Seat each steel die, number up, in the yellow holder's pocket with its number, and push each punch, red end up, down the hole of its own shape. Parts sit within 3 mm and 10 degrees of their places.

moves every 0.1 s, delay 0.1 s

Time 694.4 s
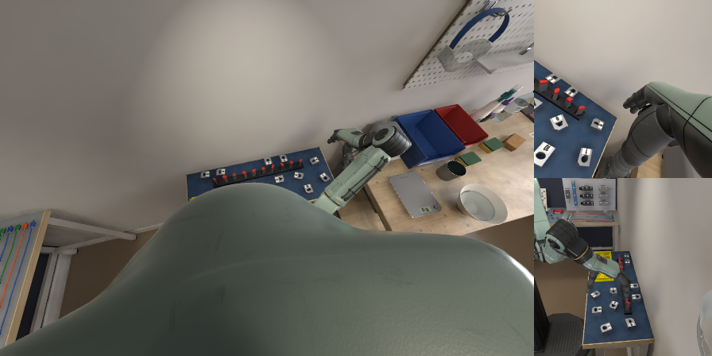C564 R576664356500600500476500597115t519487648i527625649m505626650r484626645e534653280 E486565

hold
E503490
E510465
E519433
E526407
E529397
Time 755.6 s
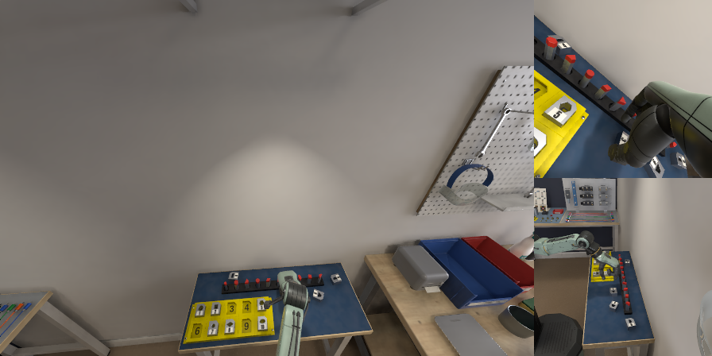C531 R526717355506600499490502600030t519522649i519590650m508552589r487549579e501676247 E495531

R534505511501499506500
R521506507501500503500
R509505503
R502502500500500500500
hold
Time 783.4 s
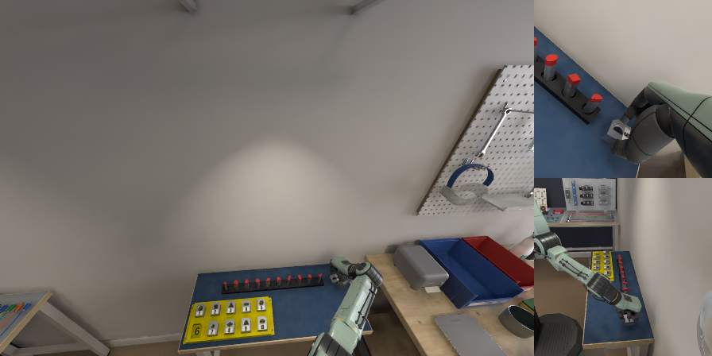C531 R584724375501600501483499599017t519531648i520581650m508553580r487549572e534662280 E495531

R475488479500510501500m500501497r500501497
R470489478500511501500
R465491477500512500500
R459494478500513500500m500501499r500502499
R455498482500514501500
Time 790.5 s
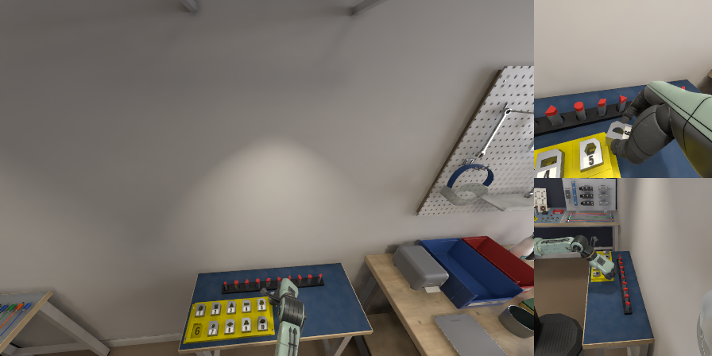C531 R507719352462591513554511583017t519531648i520582650m508553578r487550570e497676234 E495531

R461492496495511499500
R460494494496511500500
R460495492498511500500t504526492r500502499
R461496490499512500500
R461498488500512501500
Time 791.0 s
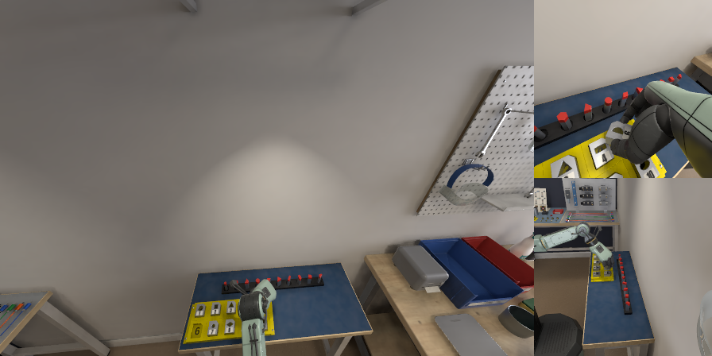C531 R483715348467593515573515567017t519531648i520582650m508554576r487552567e501676234 E495531

R461499487501512501500
R462500486502512500500
R463500485503512500500
R463500484503511501500
R463501483504512501500
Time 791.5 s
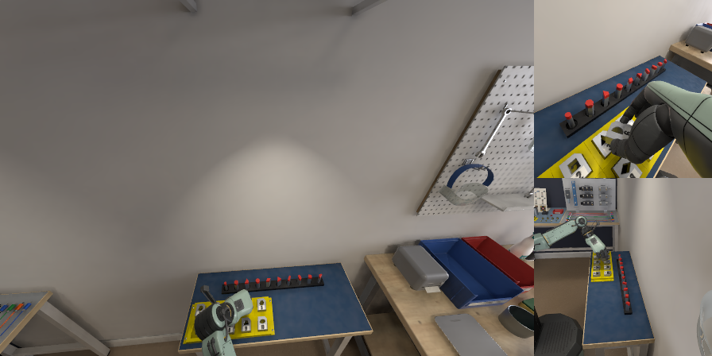C531 R462715341473592528587511548017t520531648i520582650m508554576r487552567e502676237 E495531

R462502483504513500500
R461504482504513499500
R457506481504514499500
R453508479505516498500
R456510480505515498500
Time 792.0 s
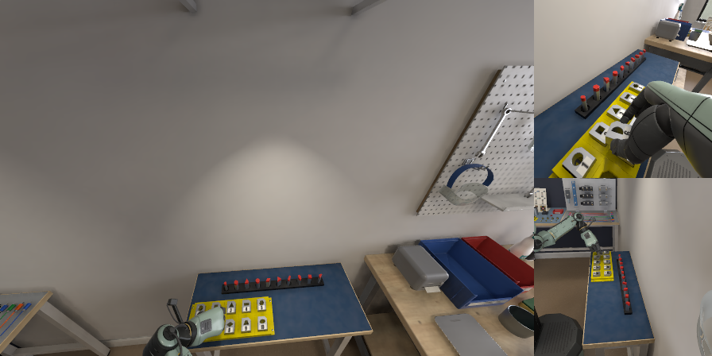C531 R442717332483589543596505526017t520531648i520582650m508554576r487552567e495676245 E495531

R462513482504513498500
R474513487501510498500
R486511493500506499500
R496507497499503500500
hold
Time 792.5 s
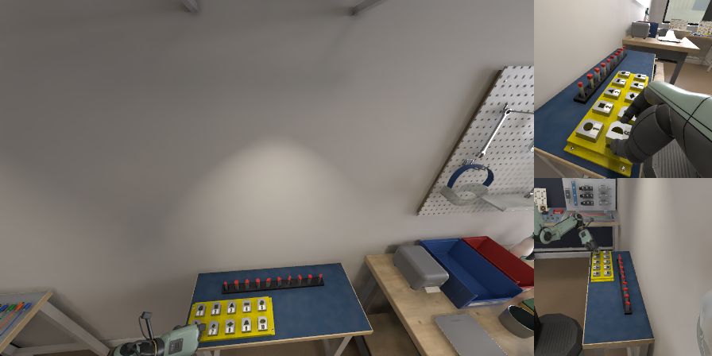C531 R428723325496586551600500507017t520531648i520582650m508554576r487552567e477673252 E495531

hold
R500499500
hold
R500501500
R501504499
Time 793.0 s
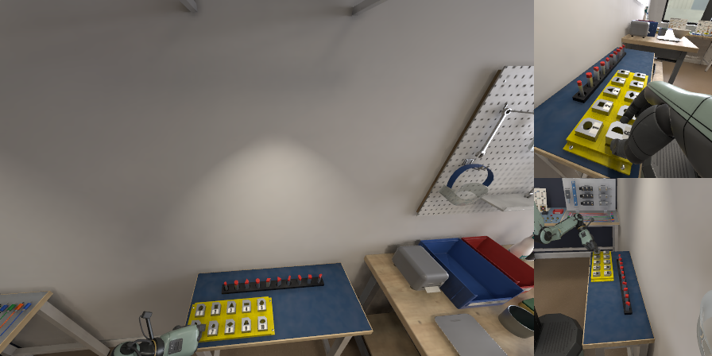C531 R428723325496586550600500507017t520531648i520582650m508554576r487552567e477673252 E495531

R501505499
R500504500
R500504500
R500505499
R500505499
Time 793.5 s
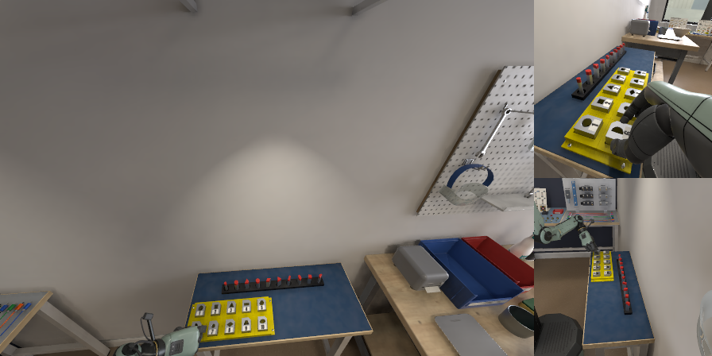C531 R428727325496586550600500507017t520531648i520582650m508554576r487552567e477673252 E495531

R500504500
R500503500
hold
hold
Rt501513497i502486497
Rt499500500i500500501
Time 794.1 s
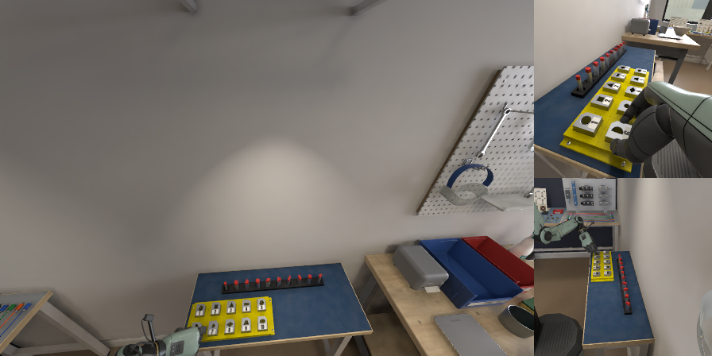C531 R428728325496586550600501507017t520531648i520582650m508554576r487552567e476673253 E495531

R500500500t500499500i500501500
hold
Rt501500499i500501499
R501499500
R501494500t500497500i499503500
R502488502499499500500i500499500m500499513r500496513
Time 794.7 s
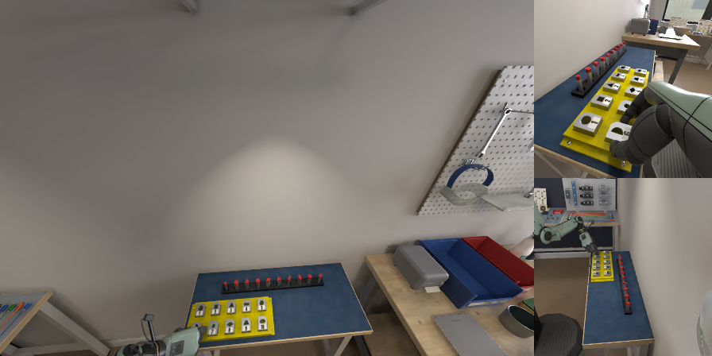C531 R428728325496586550600501507021t520528648i520584650m508554576r487552567e476673253 E495531

R512484510497494500500t500503500i501496499r500496512
R525483519495489501500t501515498i502485497m500499508r500498507
R535484526494486500500t500500501i500500501m500500504r500500503
R540487530492485499500t499500501i499502501
R542489532491485497500t499495501
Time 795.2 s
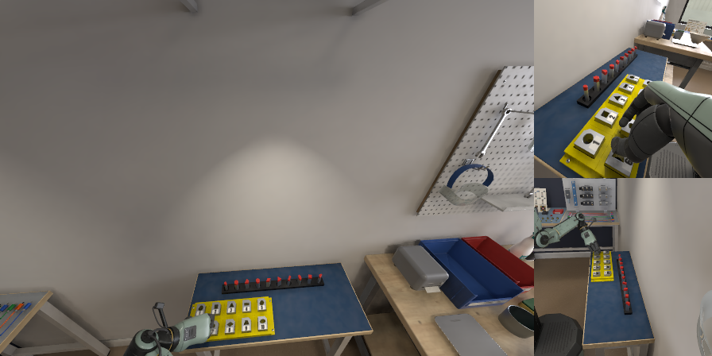C531 R437720332489590542598502522009t520535647i521576648m508552588r487549578e486675250 E495531

R542490532492485496500
R542491532492485495500
R543491533492486494500
R543491533492486494500
R542491532492485494500
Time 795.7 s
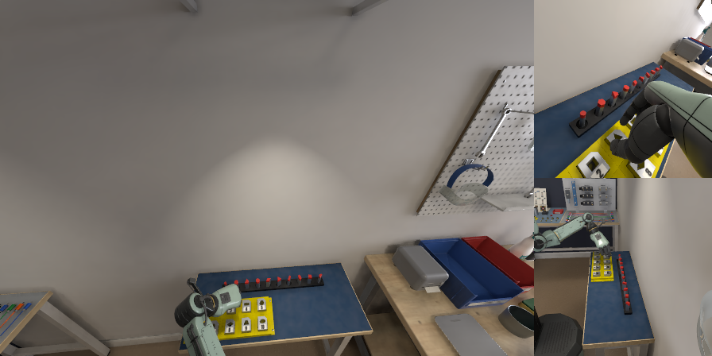C531 R460715349486597521587502548017t520530648i520581650m508552590r487548580e493676250 E495531

R541493532493485493500
R540494532494486492500
R537496529494487492500
R533499525495489493500
R523503518497492495500
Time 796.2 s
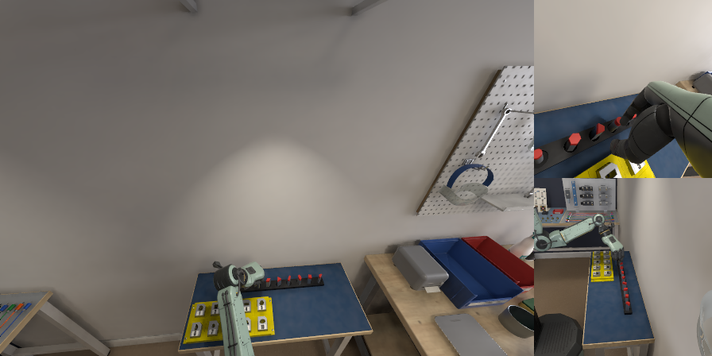C531 R485711366496600502569501572017t520530648i520581650m508552590r487548580e494674261 E495531

R513505510499495497500
R505504504
hold
hold
R498509502
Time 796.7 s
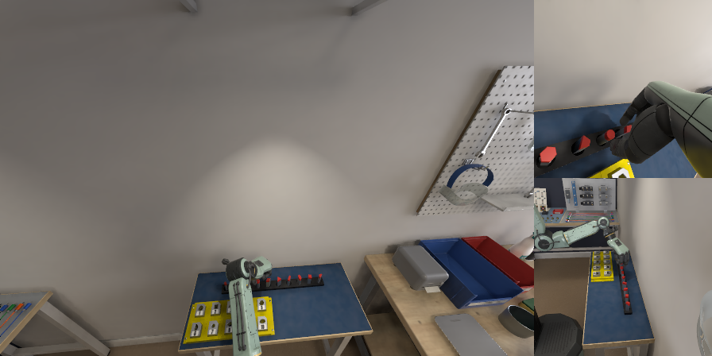C531 R490713370500600500565501576017t520530648i520581650m508552590r487548580e494674263 E495531

R496518504500500499500
R497519503
R499515501t500501500i500499500
R500512500t500505500i501496500
R500509500t500508500i501492500
